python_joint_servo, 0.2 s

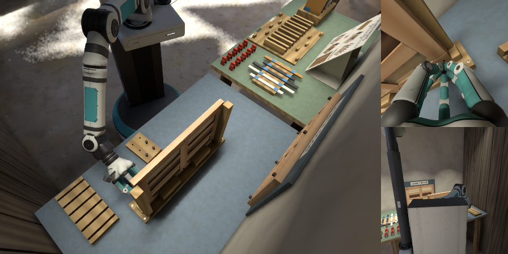R joints 34 69 70 95 48 48, 793 -278 65, 82 33 -47, -44 -17 -88, 6, tips 0 -12 147, 10 -3 147, 6 8 147, -7 9 147, -12 -4 147. Torso joints 649. Base. Camera 1084 -243 934, -46 27 -85, 44 90 5
arm.servo_j([0.601, 1.206, 1.221, 1.653, 0.831, 0.834])
arm.gripper.move(0.006)
arm.move_thumb(0.000, -0.012, 0.147)
arm.move_index(0.010, -0.003, 0.147)
arm.move_middle(0.006, 0.008, 0.147)
arm.move_ring(-0.007, 0.009, 0.147)
arm.move_little(-0.012, -0.004, 0.147)
torso.move(0.649)
base.move(0.000, 0.000, 0.000)

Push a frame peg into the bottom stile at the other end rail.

arm.servo_j([0.594, 1.213, 1.206, 1.649, 0.825, 0.846])
arm.gripper.move(0.000)
arm.move_thumb(0.000, 0.000, 0.140)
arm.move_index(-0.008, 0.001, 0.136)
arm.move_middle(-0.003, -0.003, 0.138)
arm.move_ring(0.002, -0.008, 0.135)
arm.move_little(0.006, 0.001, 0.136)
